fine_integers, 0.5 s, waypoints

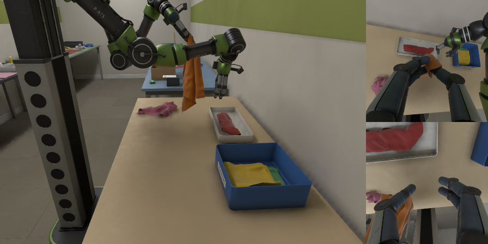R 641 -91 226, -17 0 -99, -3 -100 1, 45, tips 0 -32 146, 12 31 147, -12 30 147. L 521 54 447, 63 -13 -77, -2 -99 15, 0, tips 0 6 145, 12 -2 147, -12 -3 146. Base. Camera 438 -1074 524, 5 91 -40, 100 -5 0
64062,-9126,22629,31248,-493,-2704,4497,0,-3151,14559,1151,3088,14684,-1152,3025,14663,52123,5448,44687,28180,486,9984,0,0,586,14480,1151,-228,14731,-1152,-265,14615,0,0,0

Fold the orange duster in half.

63968,-3409,21791,31079,-475,-4265,4505,0,-3140,14562,1151,3117,14697,-1152,3035,14657,51852,5554,44712,28175,478,9972,0,0,-2124,12803,1151,2157,13340,-1151,1754,13494,0,1,1
